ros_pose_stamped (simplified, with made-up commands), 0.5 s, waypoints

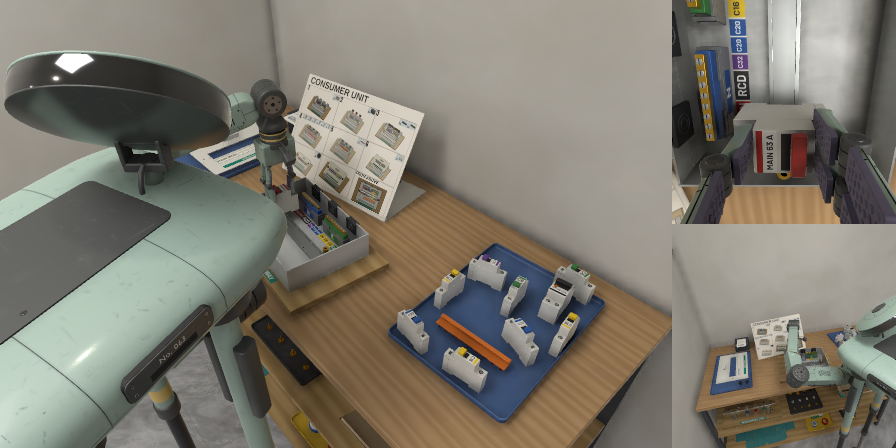R 595 151 130, 0 0 -100, -89 45 0, 44. Base. Camera -183 -508 829, 65 42 -63, 51 -86 -4
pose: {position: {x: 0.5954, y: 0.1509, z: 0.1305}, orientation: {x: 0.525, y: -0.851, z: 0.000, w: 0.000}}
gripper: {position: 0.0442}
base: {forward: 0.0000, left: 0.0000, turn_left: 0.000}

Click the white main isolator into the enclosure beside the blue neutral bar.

pose: {position: {x: 0.5979, y: 0.1563, z: 0.1018}, orientation: {x: 0.529, y: -0.849, z: 0.000, w: 0.000}}
gripper: {position: 0.0349}
base: {forward: 0.0001, left: 0.0001, turn_left: 0.000}
